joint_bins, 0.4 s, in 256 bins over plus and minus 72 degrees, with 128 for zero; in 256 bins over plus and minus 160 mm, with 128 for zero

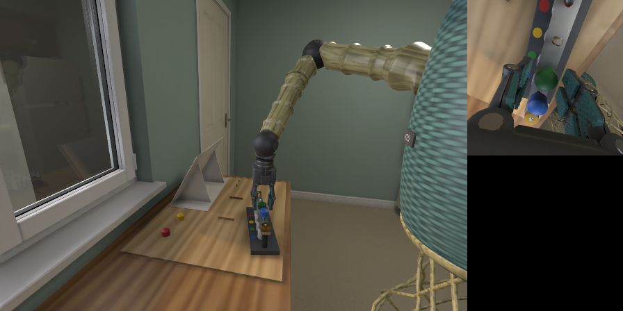R joints 111 43 35 125 -102 -49 -35, 551 -221 146, 0 0 -100, -91 -42 0, 47. Torso joints 822. Base. Camera 332 539 563, 39 -88 -28, -91 -41 1

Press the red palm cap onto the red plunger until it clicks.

136 129 128 130 137 125 124 107 128 128 128 128
